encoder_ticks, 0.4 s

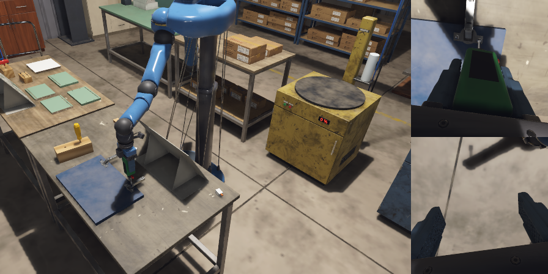R joints 74 4 100 0 -104 -74, 185 -582 37, 0 0 -100, 0 100 0, 94. L joints 98 58 37 0 -94 -40, -13 852 184, 0 0 -100, -85 53 0, 46. Torso joints 768. Base. Camera -661 1799 1166, 23 -78 -59, -95 -31 4
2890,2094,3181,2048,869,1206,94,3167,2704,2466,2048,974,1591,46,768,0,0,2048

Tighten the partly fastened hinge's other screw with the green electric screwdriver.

2889,2091,3188,2048,866,1207,94,3166,2707,2438,2048,996,1591,36,767,0,0,2048
